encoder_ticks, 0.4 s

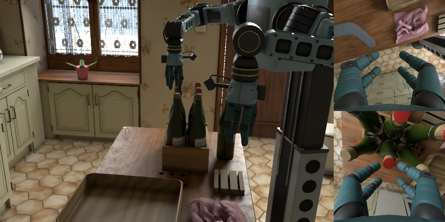R joints 77 67 -89 130 79 -84 -29, 359 -217 333, 0 0 -100, -5 100 0, 32, tips 19 -24 131, 19 24 131, -19 24 131, -19 -24 131. L joints 112 110 -109 127 -95 96 -104, 308 440 393, 0 0 -100, -52 -85 0, 38, tips 19 27 131, 19 -27 131, -19 -27 131, -19 26 131. Torso joints 869. Base. Camera 585 1169 724, -13 -93 -34, -99 14 1
2920,2811,1034,3531,2944,1087,1719,32,19,-24,131,19,24,131,-19,24,131,-19,-24,131,3324,3303,813,3489,972,3143,862,38,19,27,131,19,-27,131,-19,-27,131,-19,26,131,869,0,0,2048

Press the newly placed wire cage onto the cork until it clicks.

2932,2808,1001,3527,2933,1108,1721,32,19,-24,130,19,24,131,-19,24,131,-19,-24,131,3323,3303,812,3489,971,3142,862,38,19,27,131,19,-28,131,-19,-26,131,-19,26,131,870,0,0,2048
